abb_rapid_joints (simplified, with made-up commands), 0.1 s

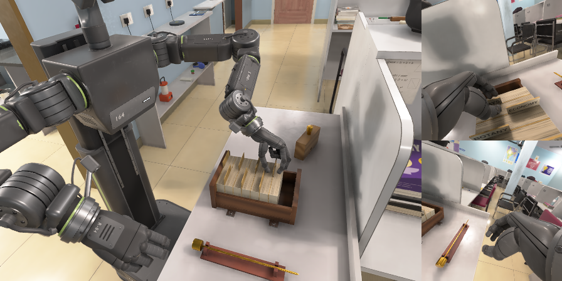R joints 104 87 -99 114 91 -46 34, 501 -329 211, 10 41 -91, 99 0 11, 16, tips 13 25 104, 20 54 105, 5 54 105, -8 34 56, -18 33 50. L joints 91 31 -105 107 36 -66 122, 578 37 107, 23 -35 -91, -93 -35 -10, 19, tips 13 -24 104, 20 -54 106, 5 -58 105, -8 -34 54, -18 -33 48. Torso joints 707. Base. Camera 736 -470 598, -46 66 -59, 85 52 -8
T_ROB_R: MoveAbsJ [104.1,87.3,-99.0,114.1,91.3,-45.7,34.3], v10, fine, tool0;
T_ROB_R: g_MoveTo 16.0;
T_ROB_R: Set_thumb [12.9,24.9,104.1];
T_ROB_R: Set_index [20.1,53.6,105.0];
T_ROB_R: Set_middle [5.0,53.5,105.2];
T_ROB_R: Set_ring [-7.9,34.1,55.7];
T_ROB_R: Set_little [-17.7,33.0,50.1];
T_ROB_L: MoveAbsJ [91.4,31.1,-105.1,107.3,36.5,-66.5,121.6], v10, fine, tool0;
T_ROB_L: g_MoveTo 18.8;
T_ROB_L: Set_thumb [12.8,-24.4,104.3];
T_ROB_L: Set_index [19.9,-53.6,105.6];
T_ROB_L: Set_middle [4.7,-58.0,105.4];
T_ROB_L: Set_ring [-8.0,-33.7,54.4];
T_ROB_L: Set_little [-18.1,-33.0,48.3];
Set_torso [706.9];
Set_base [0.0,0.0,0.0];

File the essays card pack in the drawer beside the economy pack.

T_ROB_R: MoveAbsJ [104.5,87.3,-99.0,114.1,91.4,-46.0,34.3], v20, fine, tool0;
T_ROB_R: g_MoveTo 16.2;
T_ROB_R: Set_thumb [12.8,24.9,104.1];
T_ROB_R: Set_index [20.2,53.5,105.0];
T_ROB_R: Set_middle [5.1,53.5,105.3];
T_ROB_R: Set_little [-17.2,33.1,49.6];
T_ROB_L: MoveAbsJ [95.6,32.3,-103.4,108.9,41.7,-67.8,119.0], v200, fine, tool0;
T_ROB_L: g_MoveTo 16.5;
T_ROB_L: Set_thumb [12.8,-25.4,104.3];
T_ROB_L: Set_index [19.9,-53.4,105.5];
T_ROB_L: Set_middle [4.7,-54.0,105.4];
T_ROB_L: Set_ring [-8.0,-33.7,54.5];
T_ROB_L: Set_little [-17.3,-33.1,50.2];
Set_torso [705.4];
Set_base [0.0,0.1,0.0];
